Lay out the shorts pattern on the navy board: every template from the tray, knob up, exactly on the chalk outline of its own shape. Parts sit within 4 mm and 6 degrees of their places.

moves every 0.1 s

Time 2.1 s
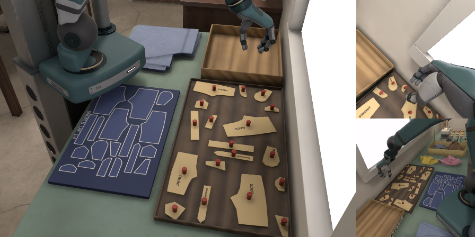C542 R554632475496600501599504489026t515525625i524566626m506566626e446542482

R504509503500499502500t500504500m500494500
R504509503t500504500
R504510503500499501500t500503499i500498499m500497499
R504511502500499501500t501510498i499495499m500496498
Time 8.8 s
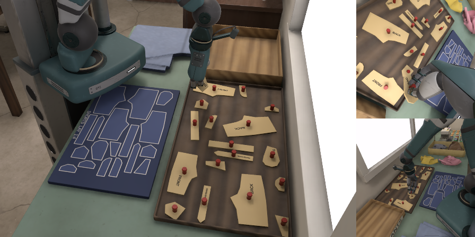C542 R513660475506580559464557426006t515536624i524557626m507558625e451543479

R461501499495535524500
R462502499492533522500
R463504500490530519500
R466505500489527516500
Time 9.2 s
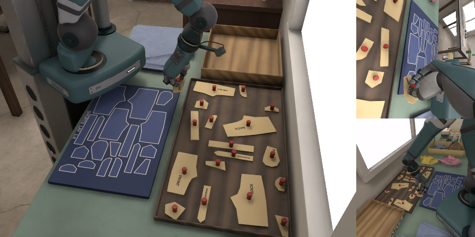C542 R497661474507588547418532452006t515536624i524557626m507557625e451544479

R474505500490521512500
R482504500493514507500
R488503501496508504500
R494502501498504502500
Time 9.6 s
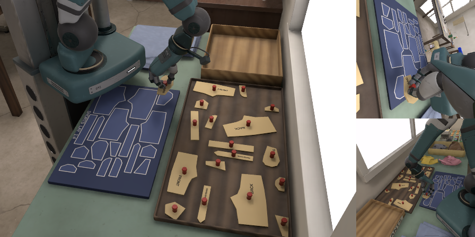C542 R488663473506593535406517470006t515536624i524557626m507557625e451543479

R498502500499502502500
R500501500
R500500500500500500500
hold
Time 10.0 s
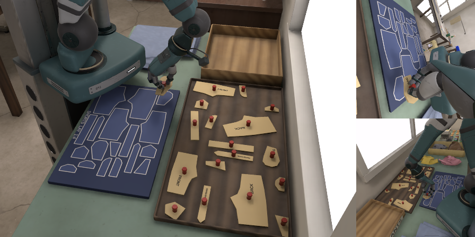C542 R488664473505594534405516471006t515536624i524557626m507557625e452544479

R500501500
R501506499501499501500
R501512499502498502500
R501515499502498503500
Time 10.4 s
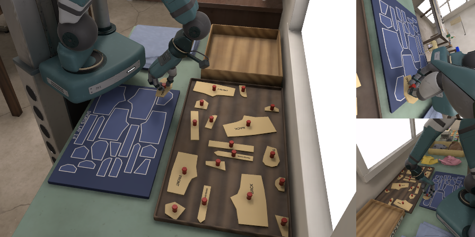C542 R488666473503593536406515470006t515536624i524557626m507557625e455545478

R501515499502499502500
R501513499501499501500
R500512500
R500508500
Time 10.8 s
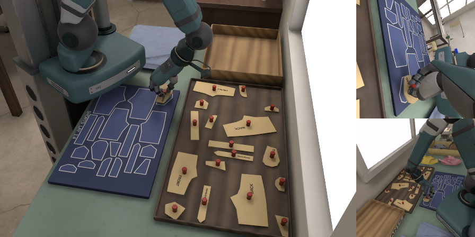C542 R488672473501593538406513469006t515536624i524557626m507557625e461547476

R500505500
R500504502500499500500
R500504504500498500500t500501500m500499500
R500504504m500499500
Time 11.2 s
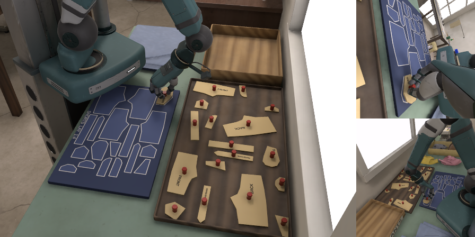C542 R488674474500593538406513468006t515535624i524556625m507557625e463548477

R500504502500499500500t500499500i500502500m500501500
R500503502t500498499i500505500m500503499
R500502502500499500500t500496499i500507500m500505499
Rt500495500i500508501m500506500
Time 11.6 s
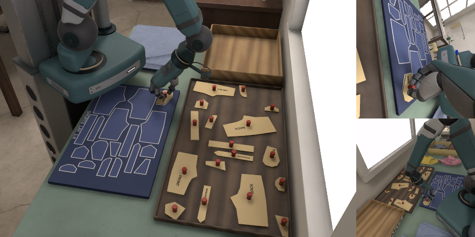C542 R488675475500593537407513467012t515533624i524559625m507560625e464549477

Rt500497500i500507501m500504500
Ri500507501
hold
Rm499500500
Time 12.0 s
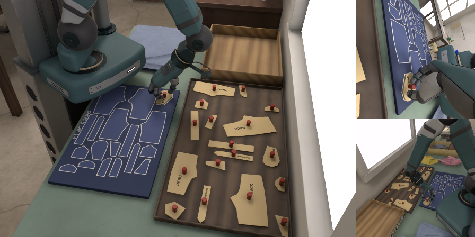C542 R488675475500593537407513466019t515530624i523563625m507564625e464549477

Ri501505501
hold
Ri502504501
hold
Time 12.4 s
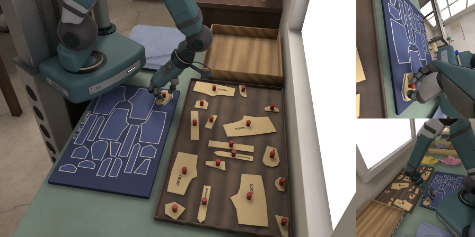C542 R488675475499593537407513466019t515530624i524564625m506564625e463549477

hold
R500497499
R500492499
R499486499i500500501
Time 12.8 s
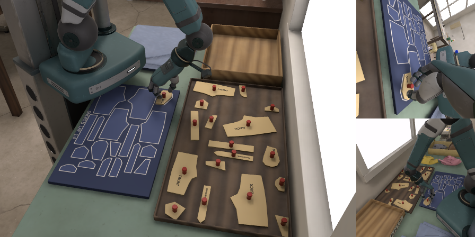C542 R488673475500593537407513467021t515530624i525568626m506564625e462548477

R501482500501499499500i499499500
R506485499503496496500t500504499i499496499m500498499
R513491497505491492500t501506499i499496499
R522495495508485487500t500502500i499499500m501500500
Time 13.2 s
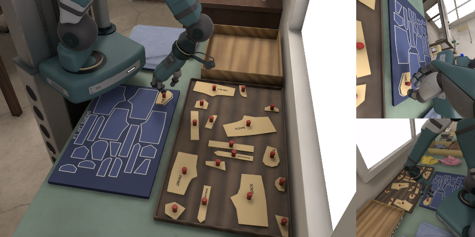C542 R492667475504590543412523459014t515534623i524564625m506563624e457545478

R528496494509480483500t500494501i500504500m500506501
R533497493508477481500t500488501i500508500m500509501
R535497493507474480500
R536498493505472479500
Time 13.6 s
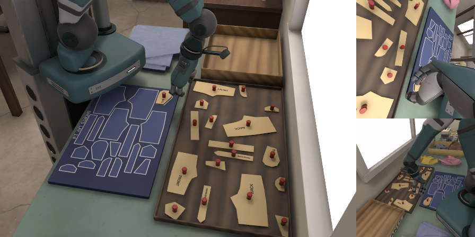C542 R506666472510583556441550437033t515523624i524571625m506571625e454545477

R536499493503471480500
R536499494501470480500
R537500495499469481500
R537500495497469481500
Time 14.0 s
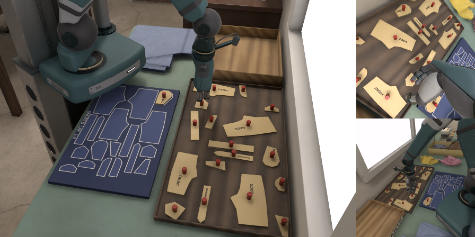C542 R522665470506580560489560421034t515522624i524572625m506572625e455545477

R537500495495469481500
R536500495493469482500
R536500496491469482500
R537501496488469483500
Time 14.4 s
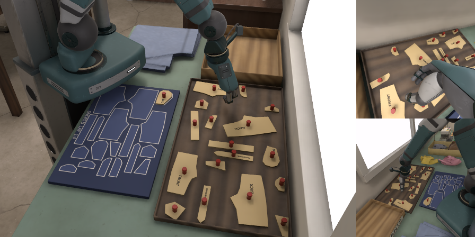C542 R537665467501586552541547422034t515522624i524572625m506572625e459546476

R536503497487469483500
R536503497485470484500
R535504497483470484500
R536504497481471484500
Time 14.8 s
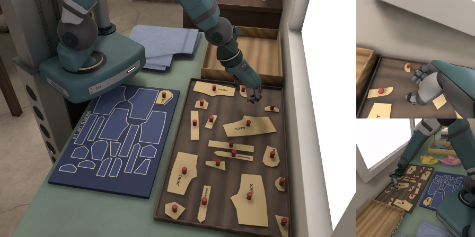C542 R552667465502595531580517442034t515522624i524572625m506572625e465549475

R535504498480472484500
R532504499479475486500
R529503499480478487500
R523503499483483489500
